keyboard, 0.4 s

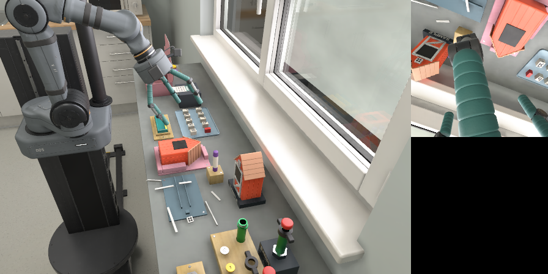R -70 492 833, 50 87 -4, -84 49 25, 128. Camera 1557, 1 58 81, 100 -1 0

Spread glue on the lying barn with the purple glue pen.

> d25 f18 s15 j7 x22
